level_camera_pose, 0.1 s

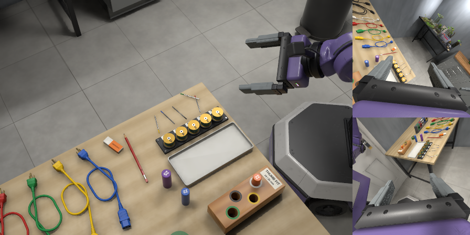R 246 808 1057, -17 50 -85, -92 23 31, 94. L 138 682 585, -82 47 32, 18 -32 93, 94. Camera 1061, -2 83 56, 100 3 0
R561702514483550415408523531094 L535671396418547532518468593094

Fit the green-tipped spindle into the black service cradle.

R561709514 L535678396418547532518468593094
